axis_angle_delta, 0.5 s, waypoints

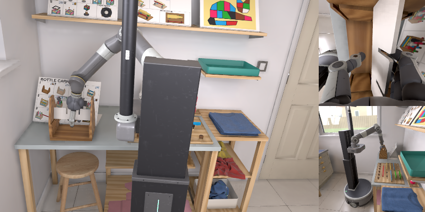R 423 531 93, 11 17 -98, 99 11 13, 36, tips 0 -31 176, 30 28 178, 0 29 178, -30 28 178. Base. Camera -971 51 814, 92 -2 -38, 1 -100 9

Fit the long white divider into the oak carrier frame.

position: -1.1 -0.1 2.9; rotation: 0.11 -0.99 0.01 5.2; gripper: 3.6; thumb: 0.0 0.0 0.0; index: 0.0 0.0 0.0; middle: 0.0 0.0 0.0; ring: 0.0 0.0 0.0
base: 0.0 0.0 0.0
